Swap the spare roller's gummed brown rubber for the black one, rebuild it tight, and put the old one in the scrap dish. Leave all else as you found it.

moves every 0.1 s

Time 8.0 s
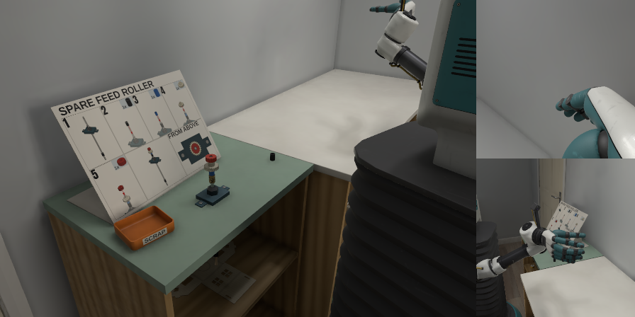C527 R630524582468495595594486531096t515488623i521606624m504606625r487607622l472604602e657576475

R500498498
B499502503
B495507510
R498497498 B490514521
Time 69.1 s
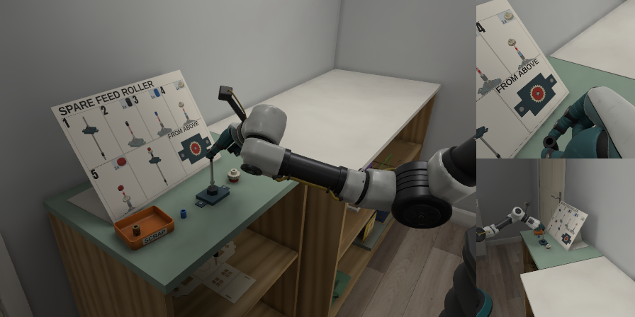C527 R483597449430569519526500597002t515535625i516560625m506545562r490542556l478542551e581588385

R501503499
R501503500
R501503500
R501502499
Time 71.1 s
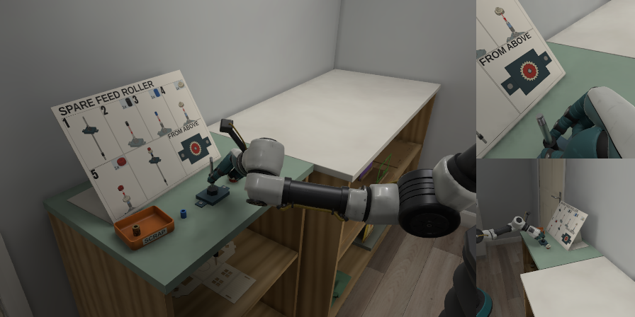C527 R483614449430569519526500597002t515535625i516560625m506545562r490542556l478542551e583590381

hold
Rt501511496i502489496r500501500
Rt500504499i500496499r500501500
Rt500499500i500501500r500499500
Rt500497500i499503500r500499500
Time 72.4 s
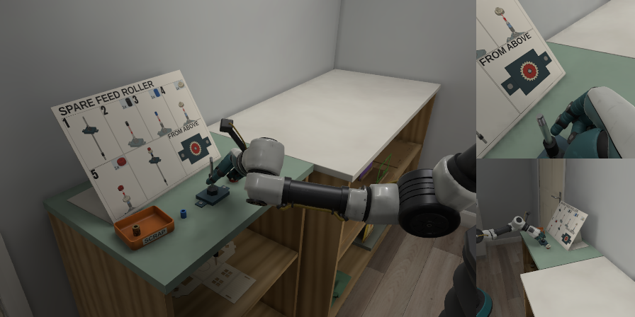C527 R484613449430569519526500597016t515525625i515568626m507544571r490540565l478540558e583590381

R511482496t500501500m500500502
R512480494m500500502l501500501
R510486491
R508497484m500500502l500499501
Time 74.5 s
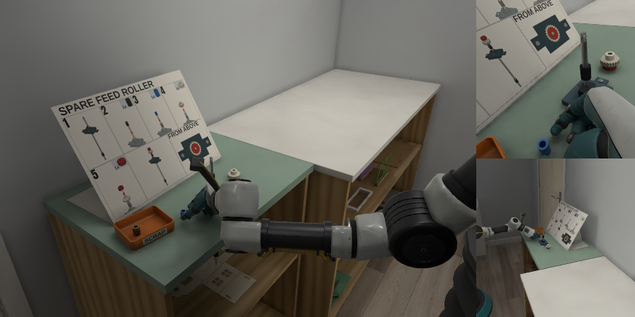C527 R469625427430569519526500597015t515526625i515568626m507544574r490540566l479539560e570590364

hold
R500498499
hold
hold
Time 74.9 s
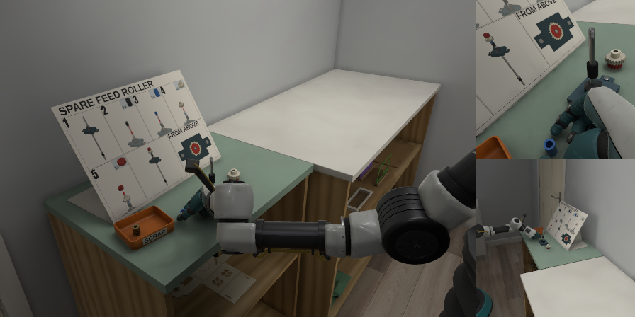C527 R467626427430569519526500597015t515526625i515568626m507544574r490540566l479539560e569589365

Rt500506500i500494500
hold
Rt500506500i500494500
Rt500505500i501494500
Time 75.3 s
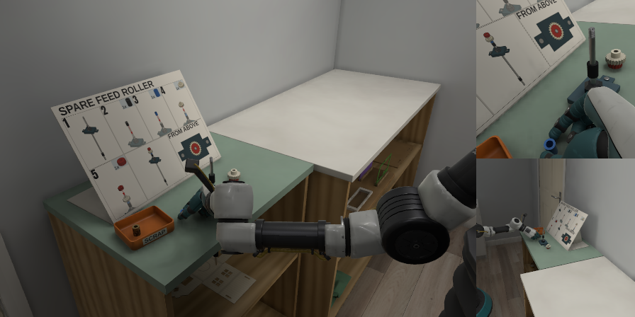C527 R467626427430569519526500597006t515532625i515562626m507544574r490540566l479539560e569589365

Rt500505500i501494500
Rt500505500i501494500
Rt500503499i500496499
Rt501509497i501491497m500500498r500500499l500500498
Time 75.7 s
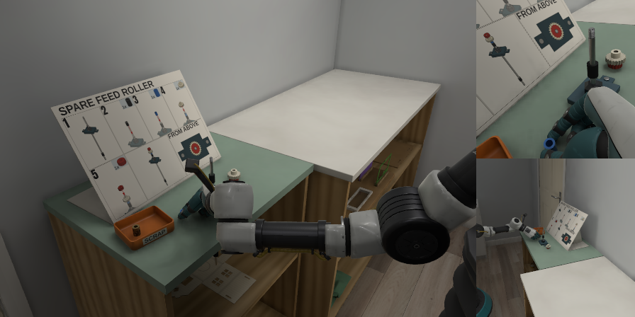C527 R467626427430569519526500597002t515534625i516559626m507544574r490540566l479539560e569589365

Rt501514495i502486495m500500497r500500497l501500497
Rt501516494i502486494m500500497
Rt501516494i503484494m500500497r500500497l501501497
Rm500500497r500500497
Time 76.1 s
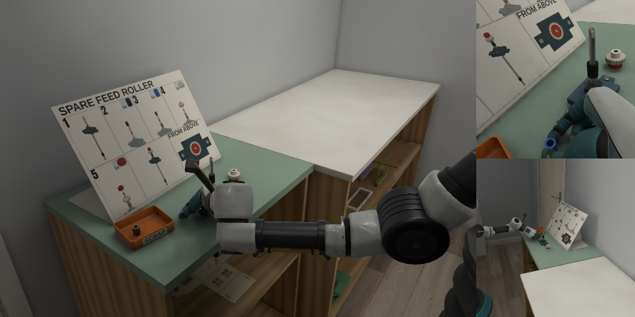C527 R467626427430569519526500597001t515535624i516558626m507544570r490540562l479539556e569589365

R501492499t502515495m500500497l501501498
R501482499m500500497r500500497l500500498
R502471501
R504461504m500500497r500501497l500500498
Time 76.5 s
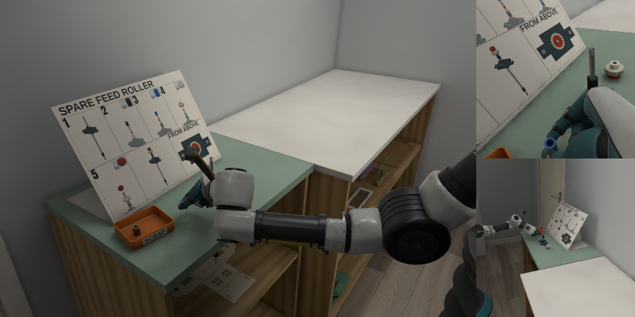C527 R467617428430569519526500597001t515536624i516558626m507544567r490540559l479540554e569589365

R508456510
R513455516m500500497r500501498l500501498
R518458522
R521463526
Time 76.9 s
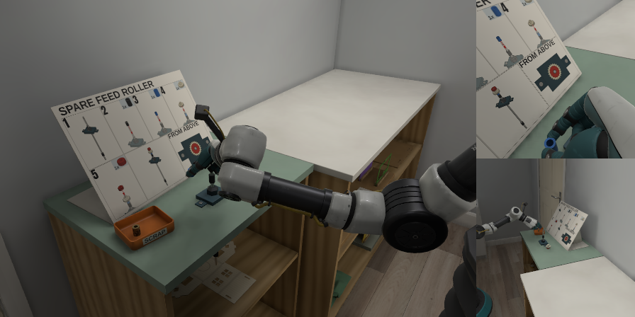C527 R474599436430569519526501597001t515536624i516558626m507544564r490541557l478541552e572589371

R522469529m500501498r500501499l500501499
R522475529
R519484524
R514494517
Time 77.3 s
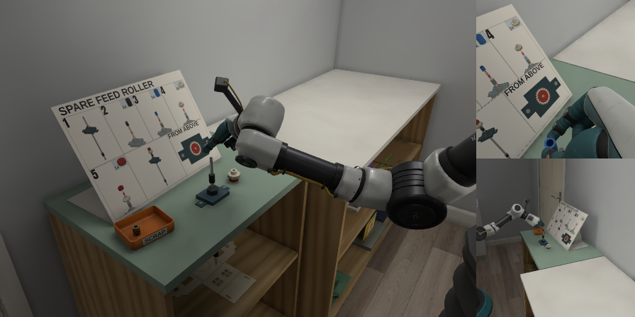C527 R482591447430569518526500597001t515536624i516558626m507545562r490542556l478542551e578587384

R508503509
R504510503
R502510500
R501504499
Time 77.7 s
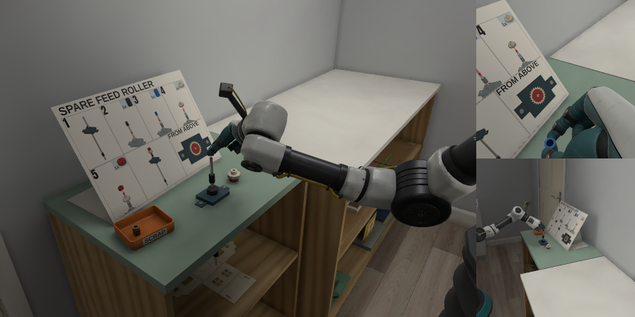C527 R484595449430569519526500597001t515536624i516558626m507545562r490542556l478542551e581587385

hold
hold
R500499498
R500500497t503515495r499501499
R500501498
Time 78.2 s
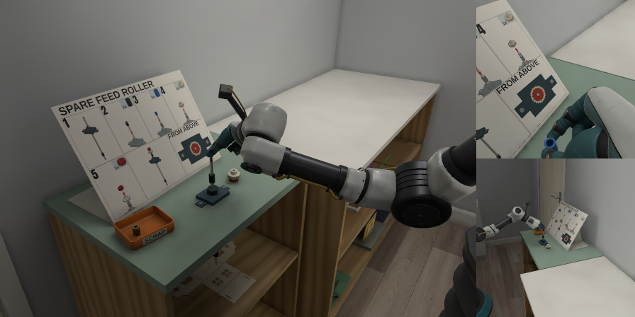C527 R483596449430569519526500597001t515535624i516558626m507545562r490543556l478542551e581588385

R501502499
R501503499
R501503499
R501503500
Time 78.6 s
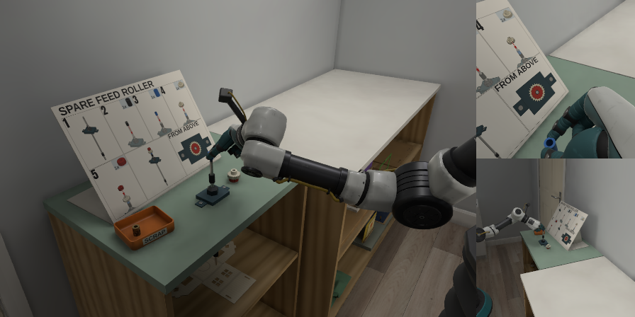C527 R483598449430569519526500597001t516535624i516558626m507545562r490543556l478542551e581588385

R501503500
R501503499
R501502499
R501501498
